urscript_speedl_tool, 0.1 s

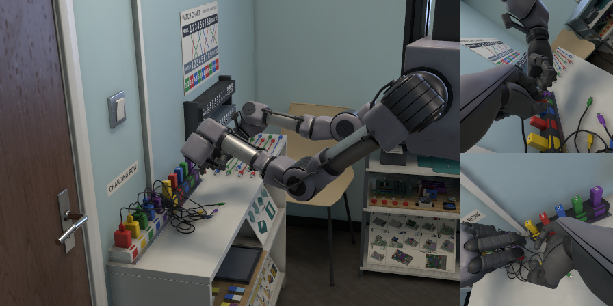R -81 647 1658, -32 51 -80, -77 36 54, 10, tips 16 29 108, 22 64 110, 5 44 74, -11 40 66, -27 38 59. L -106 635 1629, -22 85 48, -26 42 -87, 6, tips 22 -39 125, 21 -53 122, 5 -66 125, -11 -33 67, -26 -32 61. Base. Camera 785, -1 34 94, 100 3 0

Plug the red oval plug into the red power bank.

speedl(in_tool([0.003, -0.001, 0.004, 0.00, 0.00, 0.00]), a=5) # right
rq_move(229) # right
set_thumb([0.000, 0.000, 0.000]) # right
set_index([0.000, 0.000, 0.000]) # right
set_middle([0.000, 0.000, 0.000]) # right
set_ring([0.000, 0.000, 0.000]) # right
set_little([0.000, 0.000, 0.000]) # right
speedl(in_tool([0.000, 0.000, 0.000, 0.00, 0.00, 0.00]), a=5) # left
rq_move(255) # left
set_thumb([0.000, 0.000, 0.000]) # left
set_index([0.000, 0.000, 0.000]) # left
set_middle([0.000, 0.000, 0.000]) # left
set_ring([0.000, 0.000, 0.000]) # left
set_little([0.000, 0.000, 0.000]) # left
set_base([0.000, 0.000, 0.00])
